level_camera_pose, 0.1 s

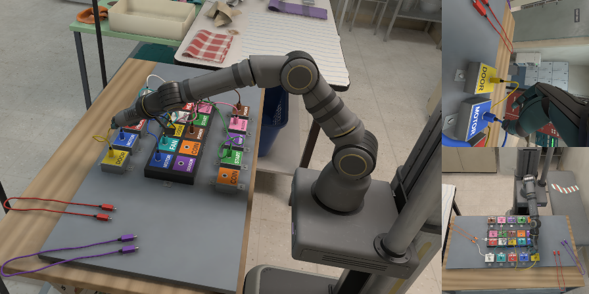R -221 653 859, -27 75 60, -91 -1 -41, 15, tips 13 20 104, 13 59 105, 5 36 62. Base. Camera 780, 6 63 77, 100 -9 0
R445663465473575560409499459015t500500500i500500500m500500500 B500500500

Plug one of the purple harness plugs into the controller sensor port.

R438655463461572558412489454023t500494500i500505500
